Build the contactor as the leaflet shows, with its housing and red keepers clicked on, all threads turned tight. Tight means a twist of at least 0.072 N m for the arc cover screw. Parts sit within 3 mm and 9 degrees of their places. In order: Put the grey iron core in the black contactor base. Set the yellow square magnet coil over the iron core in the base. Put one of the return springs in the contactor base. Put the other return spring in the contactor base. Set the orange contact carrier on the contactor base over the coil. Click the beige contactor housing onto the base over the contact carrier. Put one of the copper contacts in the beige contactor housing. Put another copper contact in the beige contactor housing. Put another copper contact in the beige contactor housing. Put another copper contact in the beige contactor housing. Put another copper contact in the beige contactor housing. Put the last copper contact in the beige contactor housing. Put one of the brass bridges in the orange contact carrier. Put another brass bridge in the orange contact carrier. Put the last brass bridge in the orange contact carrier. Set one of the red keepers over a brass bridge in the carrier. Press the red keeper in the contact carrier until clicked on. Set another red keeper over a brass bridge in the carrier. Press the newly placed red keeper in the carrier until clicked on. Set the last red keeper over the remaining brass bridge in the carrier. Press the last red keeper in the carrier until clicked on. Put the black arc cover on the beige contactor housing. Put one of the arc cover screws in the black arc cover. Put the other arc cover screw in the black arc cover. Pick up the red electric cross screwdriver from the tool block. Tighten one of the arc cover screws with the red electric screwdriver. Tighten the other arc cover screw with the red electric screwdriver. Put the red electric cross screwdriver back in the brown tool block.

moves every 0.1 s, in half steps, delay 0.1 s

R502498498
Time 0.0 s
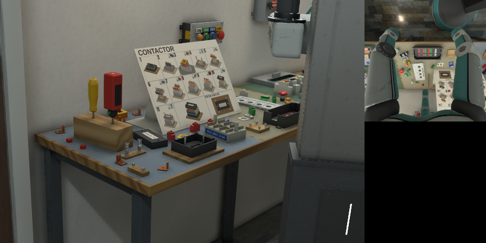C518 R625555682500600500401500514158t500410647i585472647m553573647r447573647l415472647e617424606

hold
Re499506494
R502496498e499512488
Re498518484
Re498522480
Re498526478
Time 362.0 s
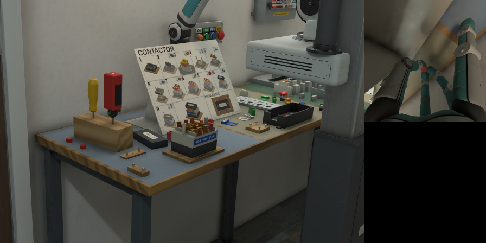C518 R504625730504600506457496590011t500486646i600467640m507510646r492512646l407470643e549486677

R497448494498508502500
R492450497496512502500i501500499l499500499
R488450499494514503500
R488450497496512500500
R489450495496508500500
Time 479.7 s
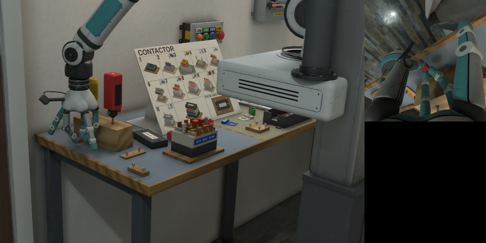C518 R432626596500600500563500578013t500485646i596469642m508512646r492511647l398467639e500493573

R591438439500452500500t500506497i499500500m498496498r502494497
R600444456500446500500t500507497i497501502m498495498r503494497l501500500
R610452477500440498500t500508496i495501502m497494497r503493496l501501501
R617458501498438498500i496501502l501501501
R618464519498436498500i497501502m497495497l503501502
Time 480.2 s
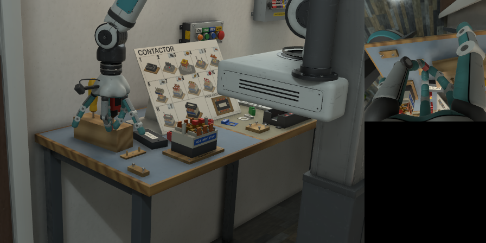C518 R458612585500600500518500598012t500485646i593470643m508511646r492511647l399467639e513468565

R619468529500436498500i497501501l501500501
R621470528500436498500
R621470528500436500500l501500500
R619470529500436500500
R615480529500436498500
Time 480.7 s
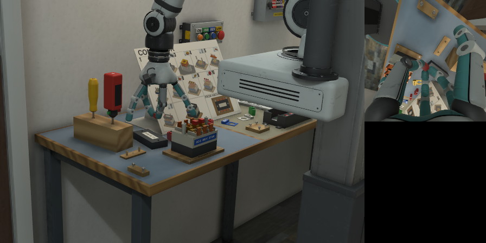C518 R490603592499600500459500591012t500485646i589471645m508511646r492511647l402468641e532453568

R609496528500440498500l504501502
R582518520500456498500l505502503
R543538510502478498500
R513538505r503494497l504501502
R502520502500498500500t500507497m498496498r502495497
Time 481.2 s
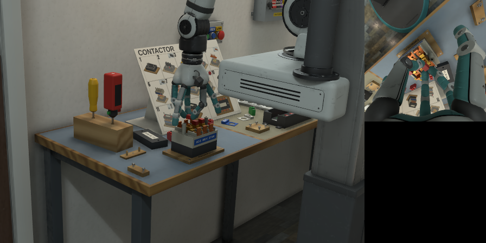C518 R510607597500600500428500569012t500485646i589471645m508511646r492511647l407470644e541450572

Rt500506497i501500500m498497498l501500500
Ri503499499
R502498500r502496498l499500499
Ri502499499l498500499
hold
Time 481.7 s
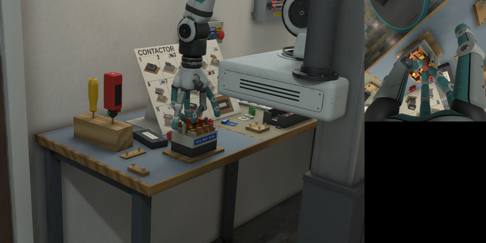C518 R510609597500600499427500569013t500485646i592470644m508511646r492511647l408470644e539451574

hold
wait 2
R504498500500514500500
R504500500500524500500
R504504500500518500500
R504506502
